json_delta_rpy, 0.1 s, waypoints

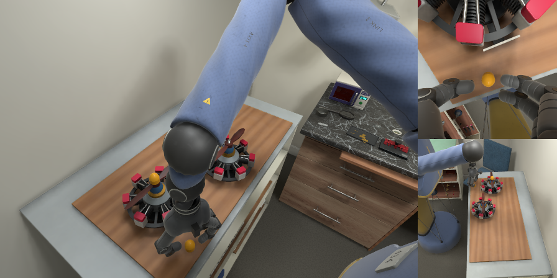R 480 102 48, 0 -1 -100, -20 -98 1, 43, tips 0 -34 159, 15 31 160, -15 31 160. Base. Camera 249 267 672, 54 -51 -66, -66 -75 4

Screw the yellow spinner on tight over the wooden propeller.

{"arm": {"position": {"x": 0.9, "y": 1.1, "z": -26.6}, "thumb": {"thumb_x": 0.0, "thumb_y": 0.1, "thumb_z": 0.0}, "index": {"index_x": 0.0, "index_y": 0.1, "index_z": -0.1}, "middle": {"middle_x": 0.0, "middle_y": 0.1, "middle_z": -0.1}}, "base": {"forward": 0.1, "left": 0.1, "turn_left": 0.0}}
